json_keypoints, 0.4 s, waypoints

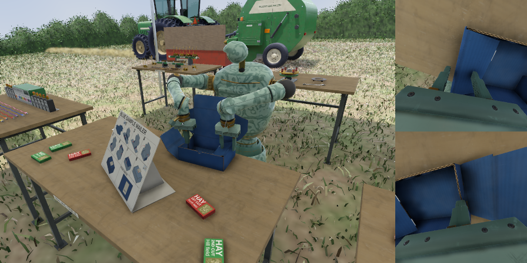R 629 -100 75, 0 10 -99, 7 -99 -10, 0. L 608 126 85, -5 1 -100, 8 -100 -2, 50. Base. Camera 1502 523 623, -77 -49 -42, -52 85 -4
{"right": {"points": [629.1, -112.2, 194.6, 628.7, -90.2, 76.2, 630.1, -110.1, 74.2]}, "left": {"points": [614.7, 124.5, 205.3, 610.8, 91.2, 84.9, 605.5, 160.7, 86.0]}, "base": [0.0, 0.0, 0.000]}

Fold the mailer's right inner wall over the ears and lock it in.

{"right": {"points": [629.3, -112.8, 185.8, 628.2, -91.3, 67.3, 629.5, -111.2, 65.4]}, "left": {"points": [619.9, 124.2, 156.8, 583.6, 97.0, 42.0, 579.5, 154.9, 44.2]}, "base": [0.0, -0.1, 0.000]}
